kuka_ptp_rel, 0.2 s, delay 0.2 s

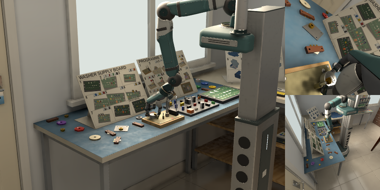R joints -19 91 103 -52 -9, 438 138 820, 5 -9 -100, 90 44 1, 20, tips 16 23 125, 15 72 125, 6 45 63. Torso joints 942. Base. Camera -870 1857 1625, 60 -74 -31, -78 -63 -1

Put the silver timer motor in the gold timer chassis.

GRIP(23.8)
SET_thumb({thumb_x 0.4, thumb_y -6.5, thumb_z 0.6})
SET_index({index_x -0.3, index_y 6.7, index_z 0.5})
